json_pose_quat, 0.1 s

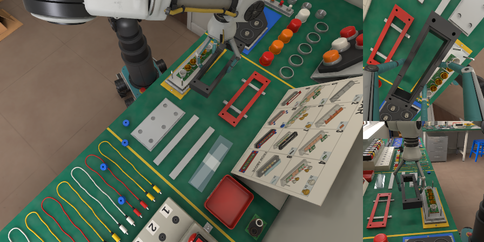R 416 188 885, 0 1 -100, -91 -42 -1, 88, tips 0 -60 199, 38 25 199, -38 25 199. Base. Camera 756 -139 1483, -31 17 -93, 50 87 -1
{"arm": {"position": [0.416, 0.188, 0.885], "rotation": [0.004, -0.844, 0.537, 0.000], "gripper": 0.088, "thumb": [0.000, -0.060, 0.199], "index": [0.038, 0.025, 0.199], "middle": [-0.038, 0.025, 0.199]}, "base": [0.000, 0.000, 0.000]}

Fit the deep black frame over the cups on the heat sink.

{"arm": {"position": [0.359, 0.169, 0.899], "rotation": [0.001, -0.832, 0.555, -0.003], "gripper": 0.073, "thumb": [0.000, -0.042, 0.198], "index": [0.033, 0.013, 0.198], "middle": [-0.033, 0.012, 0.198]}}
